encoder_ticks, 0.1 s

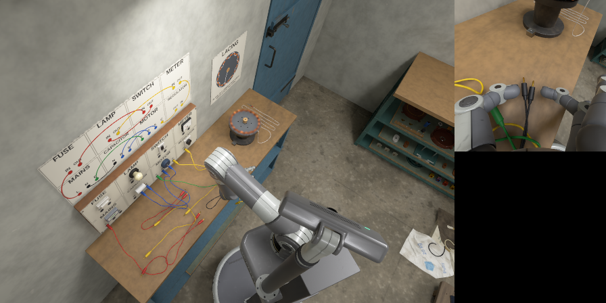R joints -32 64 -15 123 58 -52 115, 591 -10 849, 66 -40 -63, -45 -89 10, 37, tips 0 -31 158, 30 124 157, 0 29 160, -30 119 162. Torso joints 887. Base. Camera -119 443 2381, 47 -26 -85, -38 -92 7
1683,2774,1880,3451,2704,1459,3351,37,0,-31,158,30,124,157,0,29,160,-30,119,162,887,0,0,2048

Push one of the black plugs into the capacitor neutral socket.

1675,2786,1876,3424,2741,1491,3319,37,0,-31,158,30,125,157,0,29,160,-30,123,159,887,0,0,2048
